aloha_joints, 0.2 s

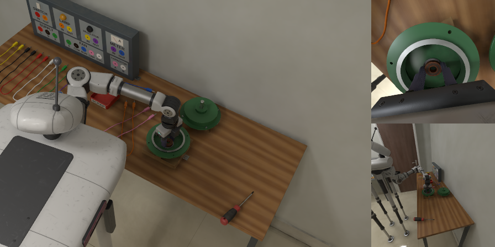R joints -30 102 91 119 79 83 26, 606 -215 51, -1 -1 -100, 91 -41 0, 38. Torso joints 553. Base. Camera -461 -525 1569, 61 14 -78, 32 -94 8
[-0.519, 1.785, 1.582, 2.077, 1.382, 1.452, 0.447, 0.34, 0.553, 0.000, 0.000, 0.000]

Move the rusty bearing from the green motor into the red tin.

[-0.520, 1.790, 1.573, 2.075, 1.375, 1.457, 0.448, 0.00, 0.553, 0.000, 0.000, 0.000]
